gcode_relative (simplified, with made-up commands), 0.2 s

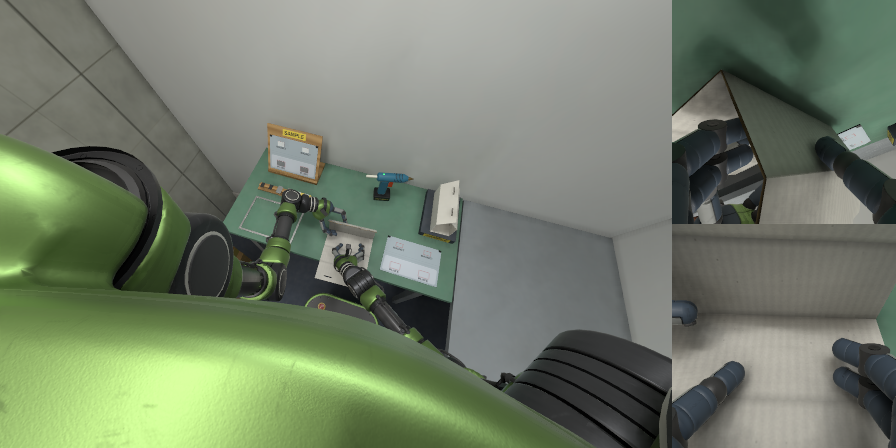R 387 59 20, 77 6 -63, 15 -98 10, 65, tips 0 -38 145, 12 44 147, -12 44 146. L 448 126 49, -17 -68 -71, 76 -55 34, 45, tips 0 32 146, 12 -30 147, -12 -30 146. Base. Camera 87 19 928, 39 13 -91, 32 -95 0

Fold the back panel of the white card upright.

T1 G91 G1 X-0.3 Y0.0 Z0.1 A0.0 B0.0 C0.0 S72.4
T2 G91 G1 X-5.4 Y-6.3 Z-4.4 A-4.2 B-5.3 C0.2 S44.5
